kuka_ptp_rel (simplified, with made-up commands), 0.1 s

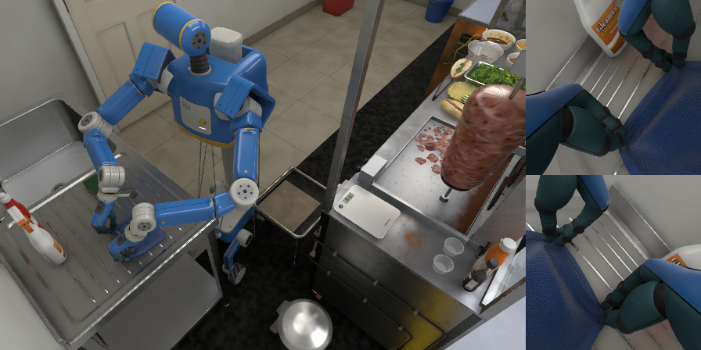R joints 61 31 -57 92 34 -82 65, 635 -19 912, 0 0 -100, 100 1 0, 0, tips 16 37 125, 22 52 126, 4 49 126. L joints 55 42 -46 84 61 -61 11, 674 111 912, 0 0 -100, -83 56 0, 0, tips 15 -39 125, 22 -51 126, 4 -52 125. Torso joints 603. Base. Camera 902 817 2026, -54 -34 -77, -53 85 -1

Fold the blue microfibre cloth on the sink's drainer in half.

R: PTP_REL {A1 0.17, A2 0.22, A3 -0.02, A4 1.13, A5 -0.31, A6 -0.87, A7 0.44}
L: PTP_REL {A1 -0.52, A2 0.82, A3 0.42, A4 1.58, A5 -0.29, A6 0.34, A7 0.46}
